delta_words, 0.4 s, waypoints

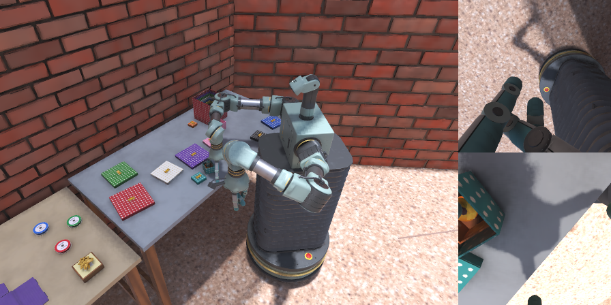R -57 1075 1139, 7 100 -5, 79 -9 -61, 142, tips 0 -82 147, 71 41 147, -71 41 147. L 20 851 731, 0 100 0, -76 0 66, 32, tips 0 -34 130, 16 -14 157, -15 -7 155. Base. Camera 1936, 0 64 77, 100 1 0

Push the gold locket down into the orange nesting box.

R right 2 near 5 tipaway 0t500500499i500500500m500500500 L right 0 open 1t500500500i500500500m500500500 B500500500
